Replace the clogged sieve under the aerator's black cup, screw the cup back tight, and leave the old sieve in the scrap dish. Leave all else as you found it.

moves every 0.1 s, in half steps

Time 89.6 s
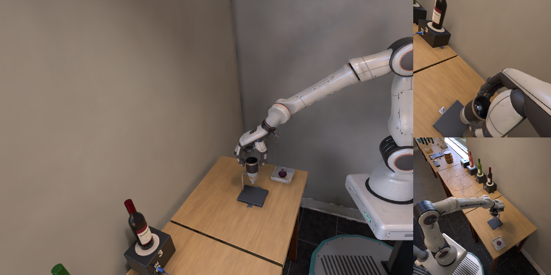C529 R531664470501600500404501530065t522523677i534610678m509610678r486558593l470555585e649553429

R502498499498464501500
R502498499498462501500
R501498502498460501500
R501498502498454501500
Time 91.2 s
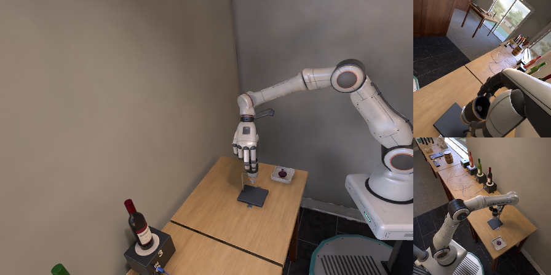C529 R531664471499600500471500404065t522523677i534610678m509610678r486558593l470555585e619568451

hold
Rt500502500i500497500m500499500
R502498499500498500500t500505500i500494500m500495500
Ri500494500
R503500498500502500500t499504500i500494500m500495500
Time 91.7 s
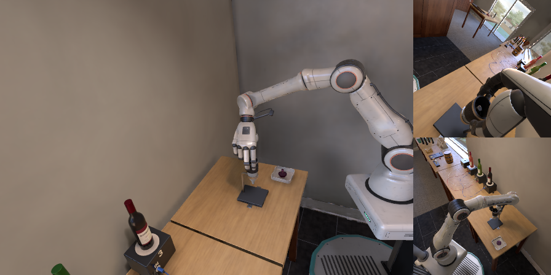C529 R531664471500600500472500404057t522527677i534605678m509606678r486558593l470555585e619568451

R503500498500506500500t499504500i500499500m500495500
R503498501500512500500t500499500m500495500
R503498501500536500500t501512498i499492499m500495499r500500499l500500499
R503498501500562500500t503527494i498484497m500489496r500500496l500500496
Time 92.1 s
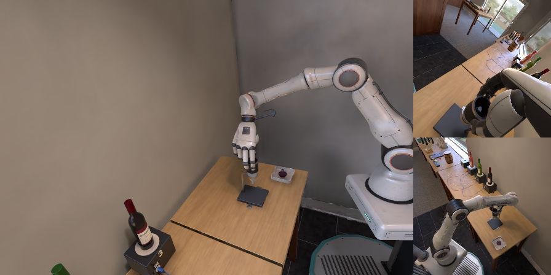C529 R531664470500600500459500409053t521529677i534603678m509603678r486558593l470555584e622566450

R503498501501584502500t503539489i497479495m499483494l501500496
R503498501501594502500t504537489r500500496l501501496
R503498501502590503500t503538489i498478494m499482494r500500496l501501496
R503498501504584503500r500501496
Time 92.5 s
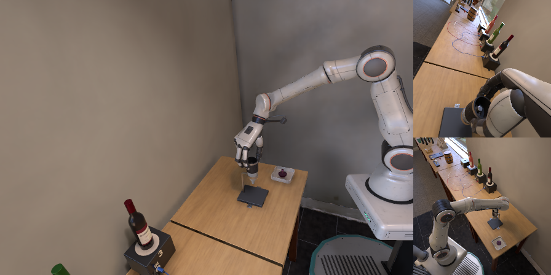C529 R531664470501600499412500453050t521531676i534602678m509602677r486557588l470556579e636557440

R503498501504572503500r500501496l500501497
R503498501504560503500t504538489i497479495r500501496l500501497
R503498501503552501500
R504498503503546501500r499501496l500501497
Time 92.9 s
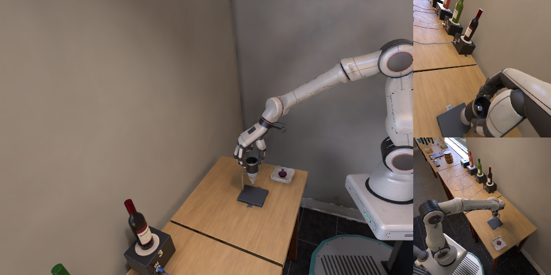C529 R531664470501600499400501499050t521531676i535601678m509603677r486558583l470557575e645554432

R504498503503542501500
R503498501503536501500
R504498503502534499500r500502499l500501499
R504498503502532499500
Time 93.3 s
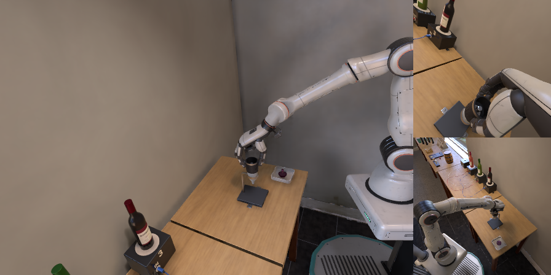C529 R531664470500600499404500528050t522531676i535602678m509603677r486559580l469559573e649553429

R504498503502532499500
R504498503502532499500
R504498503502532499500
R504498503502536499500
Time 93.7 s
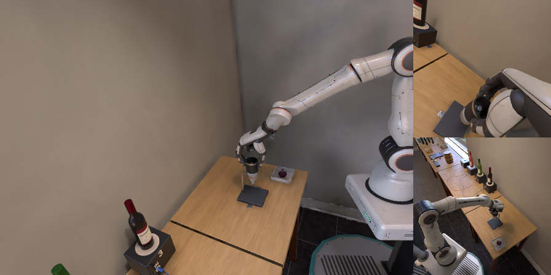C529 R531664470500600499414501550050t522531676i535602678m509602677r486561580l469559573e649553428

R504498503502540499500
R504498503500546500500
R504498503500556500500
R504498503502566499500
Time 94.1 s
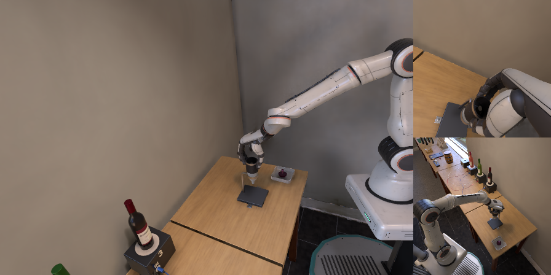C529 R531664470500600499437501577050t522531676i535602678m509602677r486561580l469559573e646553427

R502498503502576499500
R502498503502588499500
R502496503502594499500
R502496503501596497500
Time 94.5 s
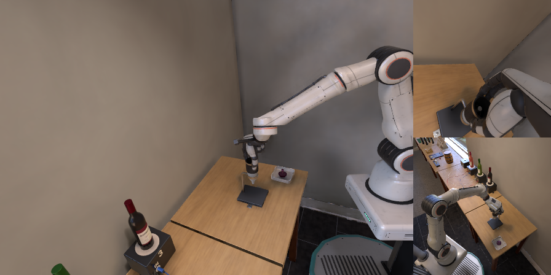C529 R531664470499600500496500600050t522530677i535601678m509602677r486561580l469559573e632557427

R504498503499598498500
R504498503499600498500
R504498503499602498500
R504498503499602498500
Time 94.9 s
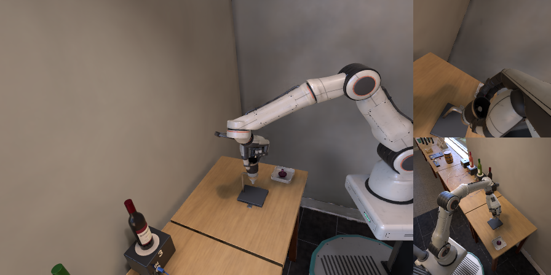C529 R531664470499600501566500575050t522530677i535601678m509602677r486561580l469559573e611568429

R504498503497604499500
R504498503497604499500
R504498503497604499500
R503498501496602500500
